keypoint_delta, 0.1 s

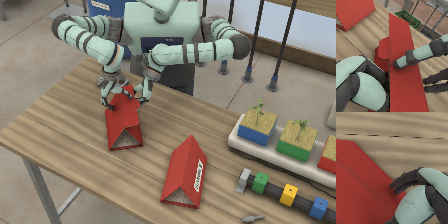R -168 925 962, 53 84 8, -84 54 -12, 70, tips 12 -3 104, 18 80 105, 4 80 106. L -143 948 989, -84 53 -13, -38 -40 84, 0, tips 11 -38 101, 20 -39 104, 3 -40 105. Base. Camera 1027, 0 71 70, 100 0 0

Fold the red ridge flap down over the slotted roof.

R509502501483519497484502497t501502500i500500500m500501500 L505507500498499504501503496t503479490i497513493m501507496 B500500500
